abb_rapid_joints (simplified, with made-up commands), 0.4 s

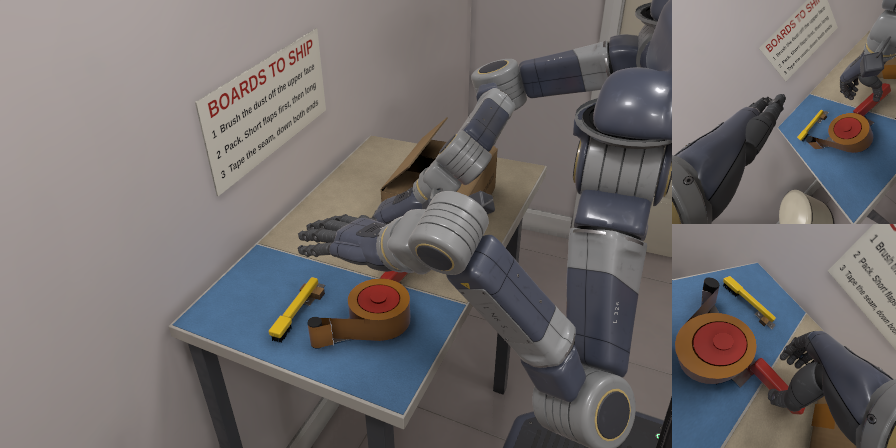R joints -9 71 -89 85 34 -86 85, 439 147 76, 2 0 -100, 99 17 1, 50, tips 15 14 124, 21 79 125, 4 80 125, -13 80 122, -28 82 110. L joints 93 44 -37 116 80 -99 -24, 365 390 227, 26 -10 -96, -91 32 -27, 29, tips 57 -103 75, 27 -143 97, 4 -152 102, -17 -145 98, -39 -119 90. Torso joints 554. Base. Camera 14 971 788, 46 -69 -57, -86 -50 -9
T_ROB_R: MoveAbsJ [-8.7,71.5,-88.6,85.4,33.6,-86.3,85.3], v10, fine, tool0;
T_ROB_R: g_MoveTo 50.2;
T_ROB_R: Set_thumb [15.4,14.3,124.5];
T_ROB_R: Set_index [20.7,79.2,125.3];
T_ROB_R: Set_middle [4.0,79.8,125.2];
T_ROB_R: Set_ring [-12.6,79.7,121.8];
T_ROB_R: Set_little [-27.5,81.6,109.5];
T_ROB_L: MoveAbsJ [93.2,43.6,-37.3,116.2,80.2,-99.0,-24.2], v10, fine, tool0;
T_ROB_L: g_MoveTo 29.3;
T_ROB_L: Set_thumb [56.5,-103.2,75.0];
T_ROB_L: Set_index [26.5,-142.6,97.4];
T_ROB_L: Set_middle [4.3,-152.5,102.4];
T_ROB_L: Set_ring [-17.4,-144.8,97.7];
T_ROB_L: Set_little [-38.9,-119.4,89.6];
Set_torso [554.2];
Set_base [0.0,0.0,0.0];

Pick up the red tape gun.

T_ROB_R: MoveAbsJ [-7.9,67.9,-92.6,83.6,29.8,-81.2,87.0], v100, fine, tool0;
T_ROB_R: g_MoveTo 50.7;
T_ROB_R: Set_thumb [15.5,13.1,124.5];
T_ROB_R: Set_index [21.2,79.0,125.4];
T_ROB_R: Set_middle [4.4,79.6,125.3];
T_ROB_R: Set_ring [-12.7,80.0,121.8];
T_ROB_R: Set_little [-27.5,82.0,109.5];
T_ROB_L: MoveAbsJ [93.2,43.5,-37.3,116.2,80.2,-99.0,-24.3], v10, fine, tool0;
T_ROB_L: g_MoveTo 29.6;
T_ROB_L: Set_thumb [55.3,-103.3,75.3];
T_ROB_L: Set_index [26.3,-142.7,97.1];
T_ROB_L: Set_middle [4.4,-152.9,101.5];
T_ROB_L: Set_ring [-17.6,-144.3,97.5];
T_ROB_L: Set_little [-39.3,-121.6,86.8];
Set_base [0.1,0.0,0.0];
